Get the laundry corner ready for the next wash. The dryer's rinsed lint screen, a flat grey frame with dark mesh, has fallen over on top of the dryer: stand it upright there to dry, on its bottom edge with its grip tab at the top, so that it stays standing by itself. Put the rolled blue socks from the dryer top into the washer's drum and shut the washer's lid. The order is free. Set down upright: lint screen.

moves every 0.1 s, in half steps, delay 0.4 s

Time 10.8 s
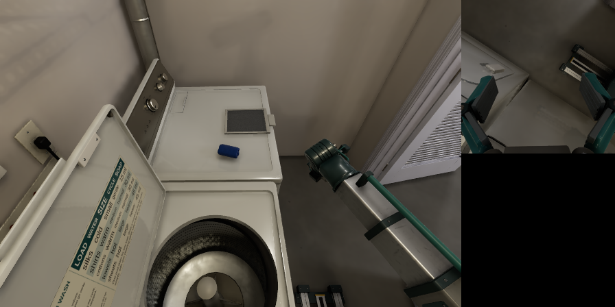C547 R584668373537589528557502418096e573619334

hold
B504500500
B515500500
B531500500
B545500500
B555500500
B560500500
B560500500
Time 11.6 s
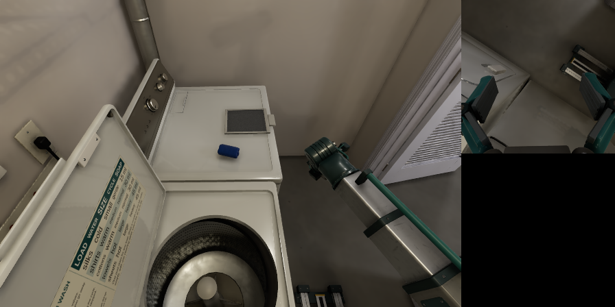C547 R584668376537589528557503418096e573619336

B556500500
B547500500
B535500500
B520500500
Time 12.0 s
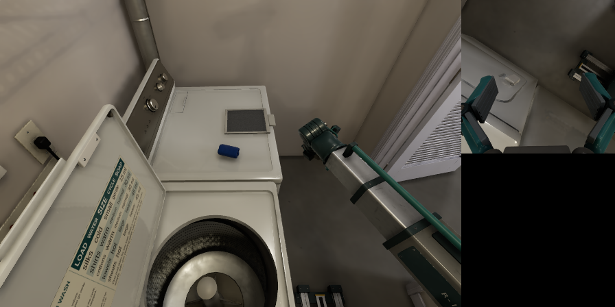C547 R584668400537589528557502418096e574619358

hold
hold
hold
hold
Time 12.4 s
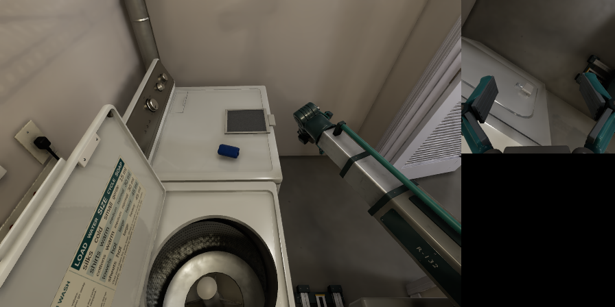C547 R584669419537589528557502418096e574619379

hold
hold
hold
R489498499501502504500
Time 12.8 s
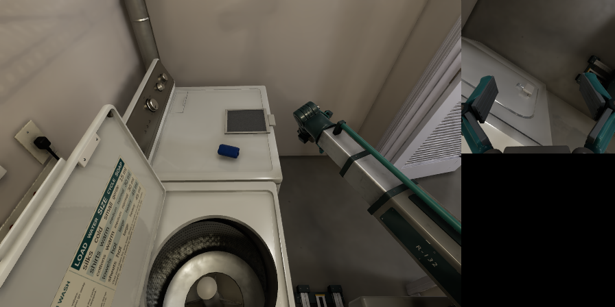C547 R584668419537589528557502418096e574619380

R475494497505506509500
R452486495509514518500
R427480492511520527500
R402474489514528537500
R382468487515534544500
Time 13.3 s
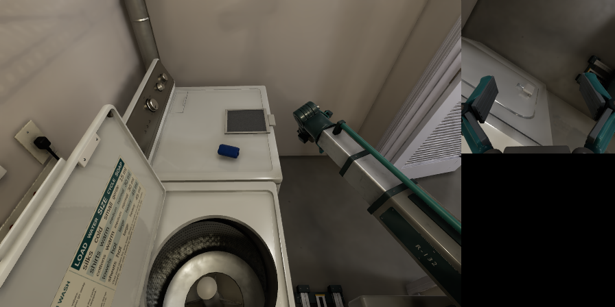C547 R584668419536589528557503418096e574619380

R371464486514538550500
R365462485514540553500
R362462485511540552500
R362464485508540555500
